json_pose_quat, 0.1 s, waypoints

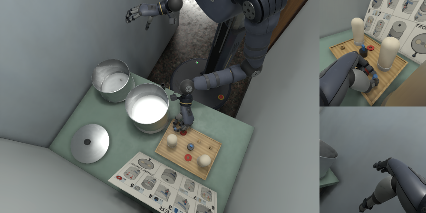R 378 -200 206, 60 -22 -77, 72 -26 64, 96, tips 15 -12 123, 21 106 124, 4 106 125, -13 107 122, -28 104 102. L 450 358 40, 63 8 -77, 12 -99 0, 0, tips 15 -35 124, 16 -56 125, 6 -44 71, -10 -40 63, -21 -39 57. Base. Camera 578 550 995, -11 -33 -94, -89 46 -6
{"right": {"position": [0.378, -0.200, 0.206], "rotation": [0.280, 0.770, 0.539, 0.195], "gripper": 0.096, "thumb": [0.015, -0.012, 0.123], "index": [0.021, 0.106, 0.124], "middle": [0.004, 0.106, 0.125], "ring": [-0.013, 0.107, 0.122], "little": [-0.028, 0.104, 0.102]}, "left": {"position": [0.450, 0.358, 0.040], "rotation": [0.020, -0.939, -0.058, -0.339], "gripper": 0.000, "thumb": [0.015, -0.035, 0.124], "index": [0.016, -0.056, 0.125], "middle": [0.006, -0.044, 0.071], "ring": [-0.010, -0.040, 0.063], "little": [-0.021, -0.039, 0.057]}, "base": [0.000, 0.000, 0.000]}

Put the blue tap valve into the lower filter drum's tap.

{"right": {"rotation": [0.279, 0.769, 0.541, 0.198]}, "left": {"position": [0.450, 0.358, 0.047], "rotation": [0.019, -0.939, -0.057, -0.340], "thumb": [0.016, -0.049, 0.119], "index": [0.018, -0.043, 0.120], "middle": [0.006, -0.044, 0.068], "ring": [-0.010, -0.040, 0.059], "little": [-0.020, -0.040, 0.055]}}
